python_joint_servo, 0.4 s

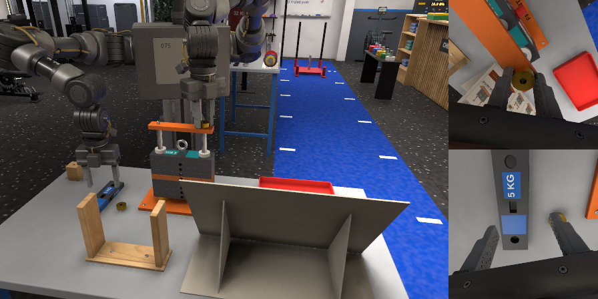R joints 104 39 -122 114 -64 1 -7, 472 -289 73, 0 0 -100, 19 98 0, 70. L joints 129 -6 -127 82 -53 43 -159, 545 9 277, 0 0 -100, -36 93 0, 29. Torso joints 774. Base. Camera 1349 -108 591, -88 19 -44, 21 98 1
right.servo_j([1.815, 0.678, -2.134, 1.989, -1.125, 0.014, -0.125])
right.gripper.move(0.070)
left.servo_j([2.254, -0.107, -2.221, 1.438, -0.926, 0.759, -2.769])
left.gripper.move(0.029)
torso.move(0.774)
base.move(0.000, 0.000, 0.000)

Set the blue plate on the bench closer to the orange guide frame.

right.servo_j([1.795, 0.729, -2.128, 2.027, -1.134, -0.024, 0.084])
left.servo_j([2.252, -0.110, -2.223, 1.431, -0.926, 0.765, -2.772])
left.gripper.move(0.000)
